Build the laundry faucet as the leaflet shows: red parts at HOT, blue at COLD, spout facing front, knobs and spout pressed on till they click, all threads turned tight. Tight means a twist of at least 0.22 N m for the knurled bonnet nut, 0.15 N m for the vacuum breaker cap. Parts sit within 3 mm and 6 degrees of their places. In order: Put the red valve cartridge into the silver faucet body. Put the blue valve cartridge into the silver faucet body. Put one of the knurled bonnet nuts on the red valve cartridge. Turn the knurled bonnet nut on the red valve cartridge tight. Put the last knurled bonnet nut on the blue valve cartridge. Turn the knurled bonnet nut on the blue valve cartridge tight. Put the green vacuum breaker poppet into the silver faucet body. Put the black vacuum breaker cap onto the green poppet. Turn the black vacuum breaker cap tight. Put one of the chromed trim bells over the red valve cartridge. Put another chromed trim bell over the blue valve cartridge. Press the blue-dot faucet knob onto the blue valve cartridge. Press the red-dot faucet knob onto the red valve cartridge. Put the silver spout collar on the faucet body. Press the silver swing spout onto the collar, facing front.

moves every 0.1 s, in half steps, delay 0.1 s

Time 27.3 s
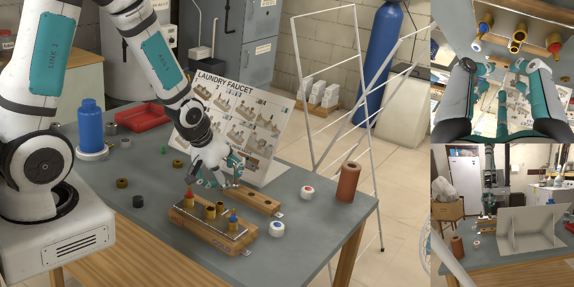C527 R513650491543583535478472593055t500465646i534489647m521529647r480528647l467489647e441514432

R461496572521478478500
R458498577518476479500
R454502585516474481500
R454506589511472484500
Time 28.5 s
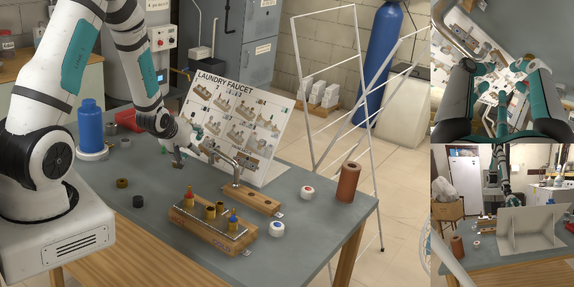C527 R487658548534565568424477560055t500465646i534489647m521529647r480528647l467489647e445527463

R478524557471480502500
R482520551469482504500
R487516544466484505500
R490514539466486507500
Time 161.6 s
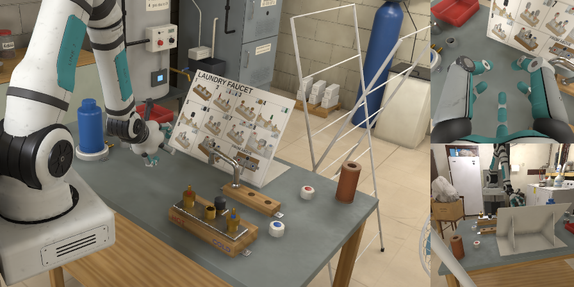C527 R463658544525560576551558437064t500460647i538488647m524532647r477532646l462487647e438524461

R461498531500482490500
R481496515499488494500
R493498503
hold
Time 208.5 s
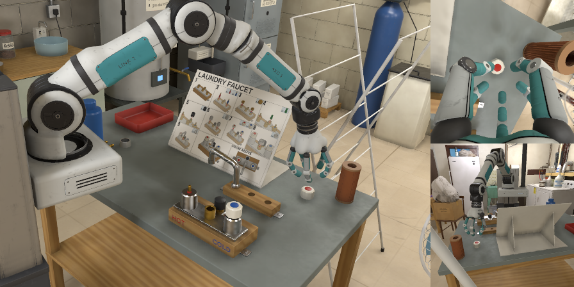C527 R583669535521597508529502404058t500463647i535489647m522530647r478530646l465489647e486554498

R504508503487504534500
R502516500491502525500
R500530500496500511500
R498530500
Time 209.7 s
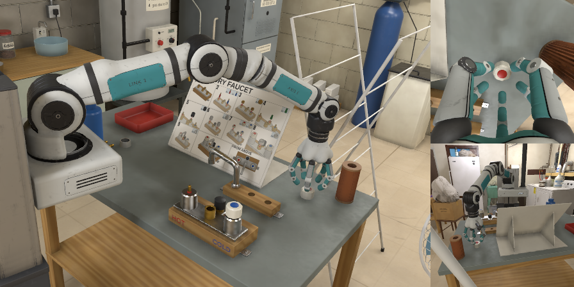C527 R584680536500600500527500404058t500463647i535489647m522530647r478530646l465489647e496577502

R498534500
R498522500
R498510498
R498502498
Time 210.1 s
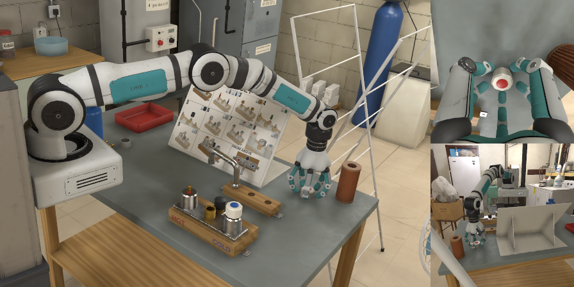C527 R584687536500600500527500404058t500463647i535489647m522530647r478530646l465489647e497582503

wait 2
Rt500502500i498500500m499498500r501499500l502501500
Rt500505500i495501500m497496500r503496500l506502500
Rt500505500m497496500
Rt500505500i495502500m497496500r503496500l506502500
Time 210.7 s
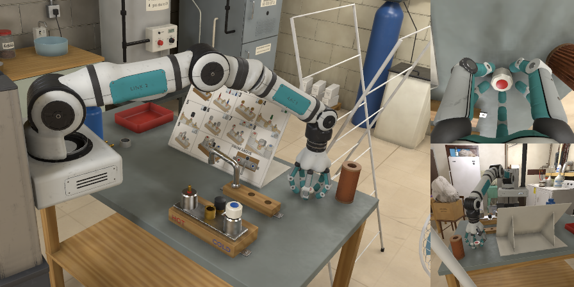C527 R584687536500600500527500404053t500466647i532489647m520528647r480528646l468490647e497582503

Rt500505500i495502500m497496500r503496500l506502500
Rt500505500i495502500m497496500l506502500
Rt500505500i495502500m497496500r503496500l506502500
Rt500505500i495502500m496496500r503496500l506502499
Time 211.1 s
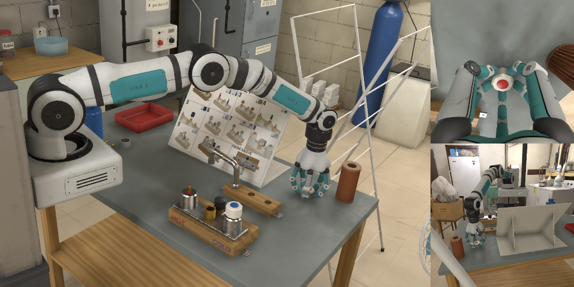C527 R584687536500600500527500404042t500472647i527491647m517523647r483524646l474492647e497582503

Rt500500499i499500500m499499500r503496500l501500499
Rt500504498i494502497m496494497r503496498l508502497
Rt500513494i483505491m489485491r510487492l519506491
Rt500520490i473509484m483477484r515479485l528509483
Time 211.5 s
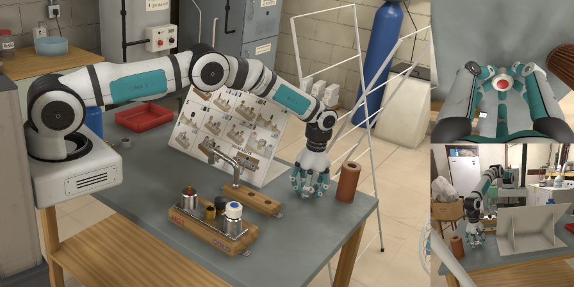C527 R584687536500600500527500404038t500473646i526492647m516522647r484522647l476492647e497582503

R498494500t500522489i471509482m481475482r517477483l530510481
R498478500l530509481
R498462500
R496462497506502489500t500520489
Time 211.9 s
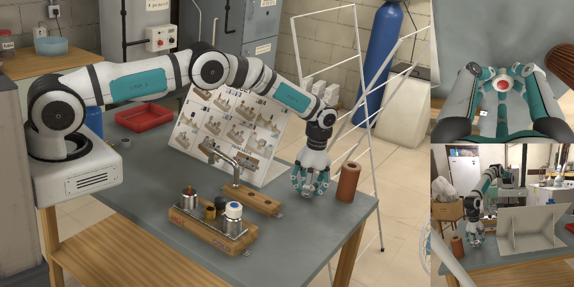C527 R584684536501600500527500404036t500475646i524493646m516521646r485521646l477493647e497581503

R493474496511502478500
R491480494512500470500
R487484495513500466500
R483486493513500466500
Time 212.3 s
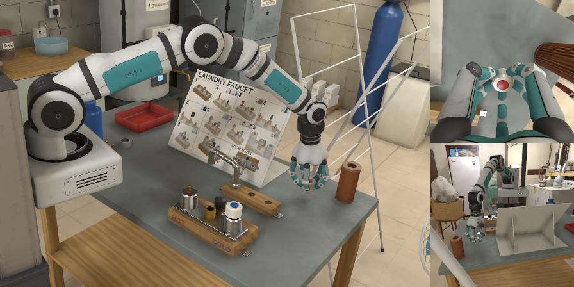C527 R583679536518598507526502404036t500475646i524493646m516521646r485521646l477493647e492566501

R480488490513500466500
R478488489515502466500
R474486487515502466500
R469486484513500466500
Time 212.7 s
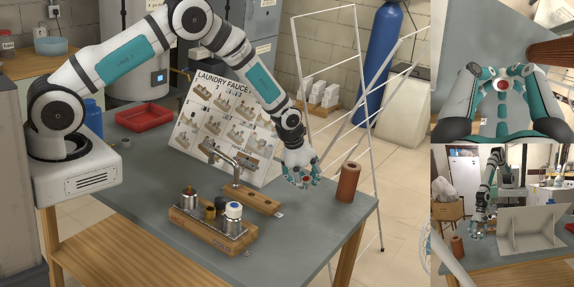C527 R580677535543589516526505404036t500475646i524493646m516521646r485521646l477493647e485551498

R463486482513500466500
R455484481513500468500
R448482475512502470500
R435480469512502472500
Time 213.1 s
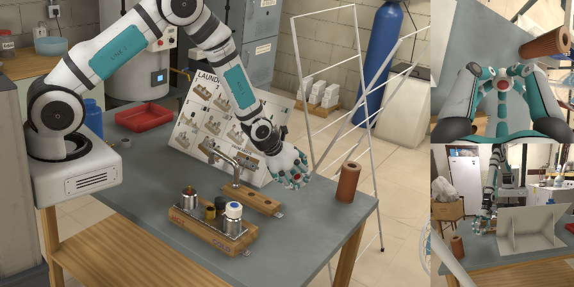C527 R571673531563574524528507404036t500475646i524493646m516521646r485521646l477493647e479543496

R424478464511500476500
R418476463507500485500
R416474461503502496500
R418474461496502509500
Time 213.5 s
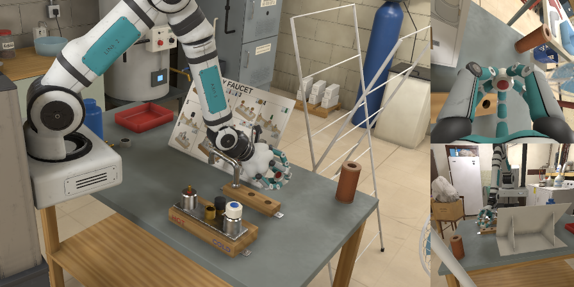C527 R555668524573563528528510405036t500475646i524493646m516521646r485521646l477493647e473536493

R420474464492502521500
R425472467488500528500
R433472470488500530500
R440470472487500532500
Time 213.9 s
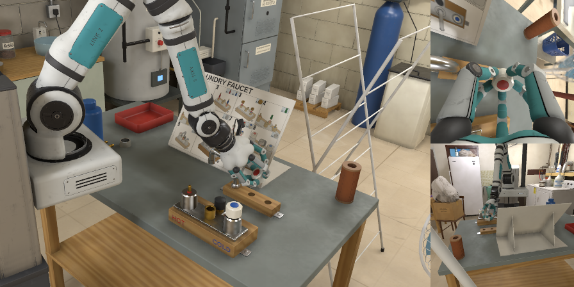C527 R537663516563574523526508404036t500475646i524493646m516521646r485521646l477493647e460525488

R444470474487500532500i472507483r518479484l530508481
R444468474487502532500
R445468477489502533500
R444468474487500532500
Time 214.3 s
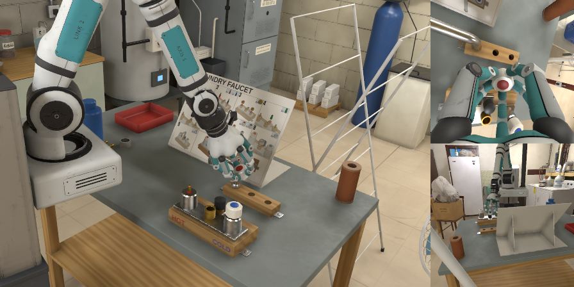C527 R524657511544588516524506403036t500475646i524492646m516521646r485521646l477493647e446517482

R442470472487500532500
R436470471487500532500
R430472472487500532500
R425474469489500533500
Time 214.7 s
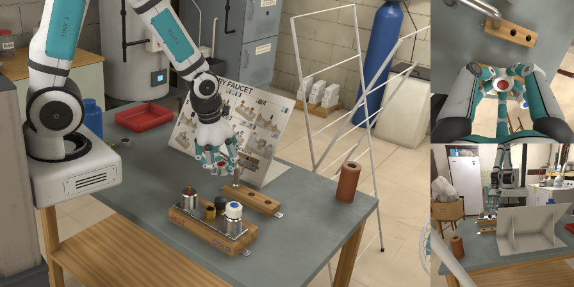C527 R510651505523597508523503403036t500475646i524492646m516521646r485521646l477493647e435513478

R423482468490500531500
R430498472491500525500
R444516476492500521500
R468528485
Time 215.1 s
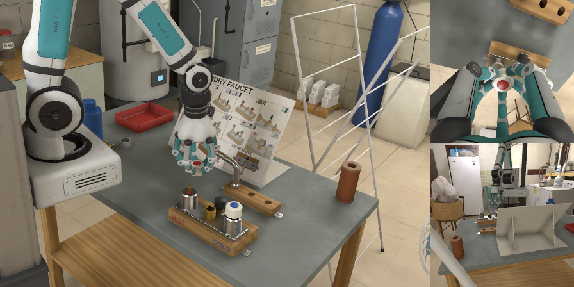C527 R494650499504600501523501403036t500475646i524492646m516521646r485521646l477493647e427512475

R491532494
R500520498500500502500
R500506500
Ri472508483m480476482r517478484l530507481
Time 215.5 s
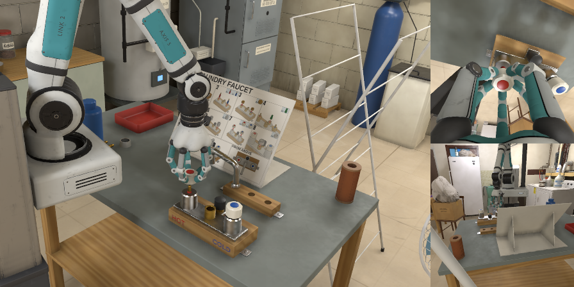C527 R491655498500600500523500403036t500475646i524492646m516521646r485521646l477493647e431513477

hold
hold
R500504498
R501508496
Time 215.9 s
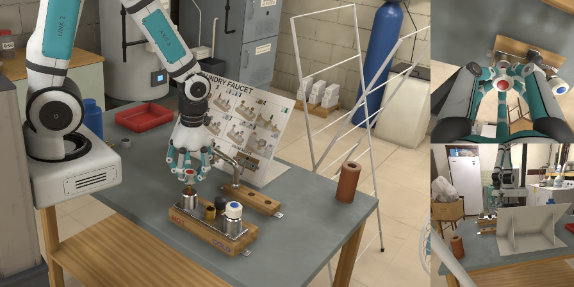C527 R491655498500600500523500403035t500475646i524492646m516521646r485521646l477493647e431513477

R501510496
R500510498
R500510498
R500510498
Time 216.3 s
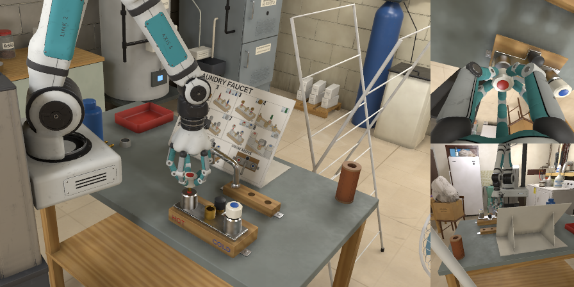C527 R491658498500600500523500403035t500475646i524492646m516521646r485521646l477493647e434513477

R500510498
R498510498
R498510498
R498510500
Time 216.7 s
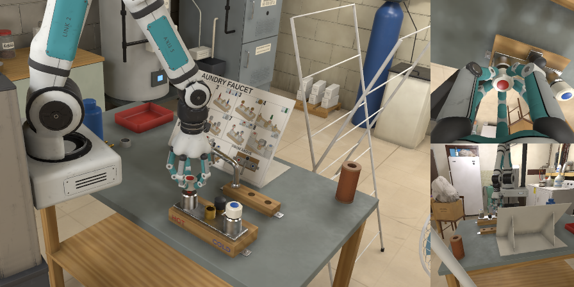C527 R491660498500600500523500403035t500475646i524492646m516521646r485521646l477493647e436514478

R500510500
R500510498
R500510498
R498510498
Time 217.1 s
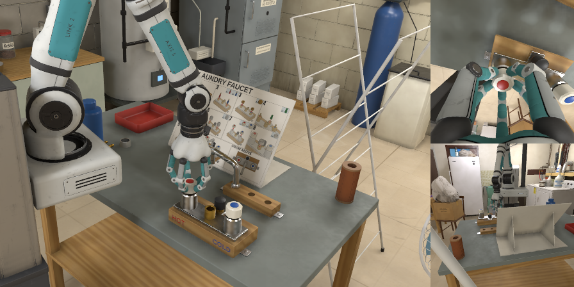C527 R491663498500600500523500403035t500475646i524493646m516521646r485521646l477492647e439514479

R498510500
R498514500
hold
Ri472508483m482475483r517478484l529509482
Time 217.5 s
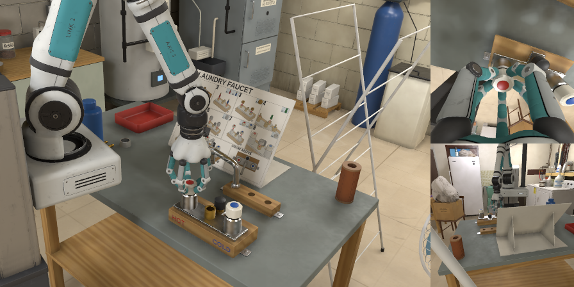C527 R491663498500600500523500403035t500476646i524493646m516522646r485521645l477493646e440515480

R498508500
R498502500
R498498500
R498494500
hold
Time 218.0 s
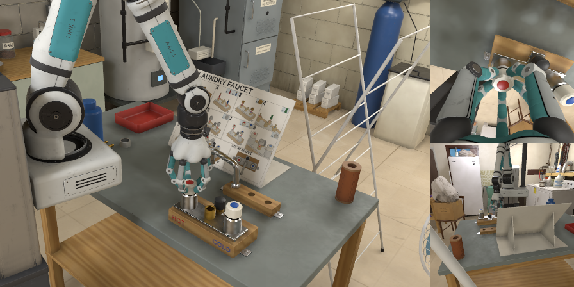C527 R491663498500600500523500403035t500476646i524493646m516522646r485521646l477493646e439515479

hold
R498498498
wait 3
R498498500t500517491i475507486m484479486r515480487l526508485
Rt500507497i489503495m493490495r506491495l511503495
R498496500t500499500i500500501m500499500r500499500l500500501
Ri501500500m501500500r500501500l499500500
Rt500499500
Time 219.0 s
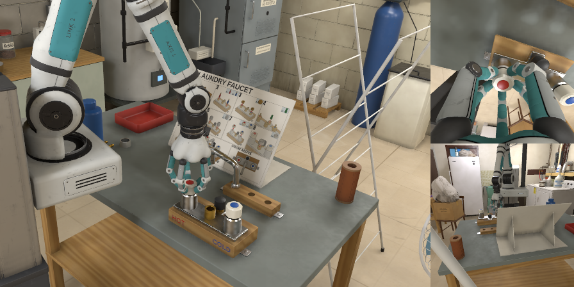C527 R491663498500600500523500403039t500474646i526493647m517523647r484522646l476493647e439515479

Ri500500499m500500499r500500499l500500499
R500498498t500498499i501499499m500501499r499501499l498499499
Rt500494499i505498499m503504499r496504499l493497499
Rt500492500i508496499m505507499r494508500l490496499
Rt500493501i507497500m503505500r496506501l492497500
Ri504498501r498503501
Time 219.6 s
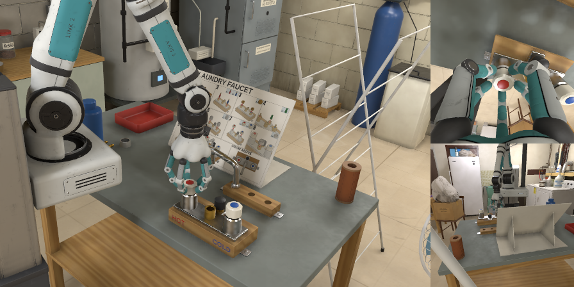C527 R491663498500600500523500403049t500468646i531491646m520527646r480526646l470490646e439515479

Rm500500501
hold
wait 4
R498486500
R500470500
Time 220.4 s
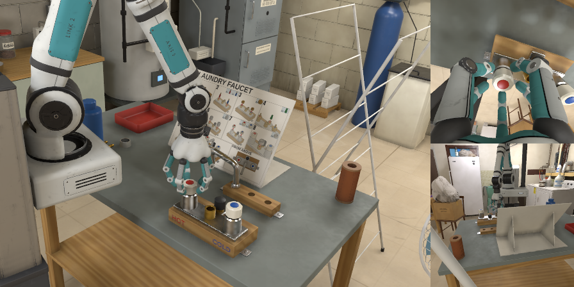C527 R491663498500600500523500403056t500465647i535489647m521529647r478529647l466489646e439515479

R501458516501498496500
R500454539503496495500
R501462566505494493500
R502476584506492489500
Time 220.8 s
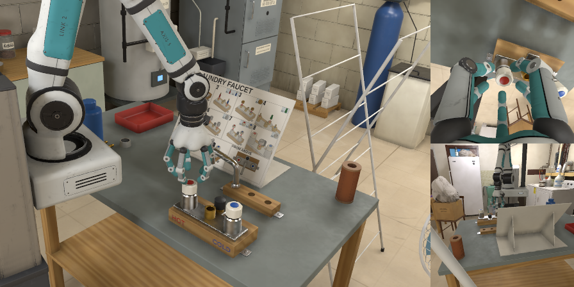C527 R491655502502600501524500403056t500465647i535489647m521529647r478529647l465489646e431513477

R502490594509492487500
R501496596511492488500
R500500594513492488500
R498502593515494489500
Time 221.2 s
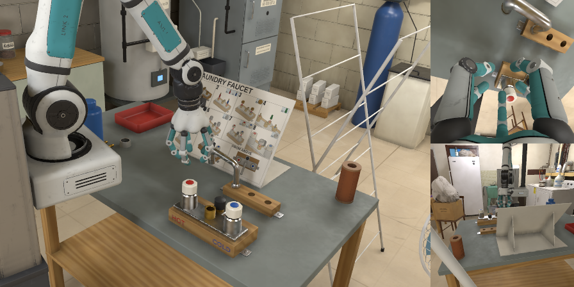C527 R492651522511599506530503405056t500465647i535489647m521529647r478529647l465489646e430513481

R496508593519496487500
R494512593521498486500
R488516589523498486500
R482522588527498485500
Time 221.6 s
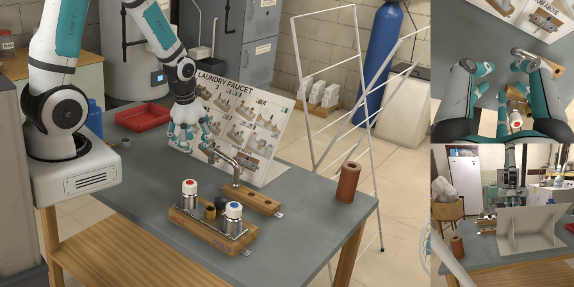C527 R492653541519597516533509406056t500465647i535489647m521529647r478529647l465489646e432514487

R479528586531498486500
R473532586533498486500
R463536584535498489500
R451540584536498493500
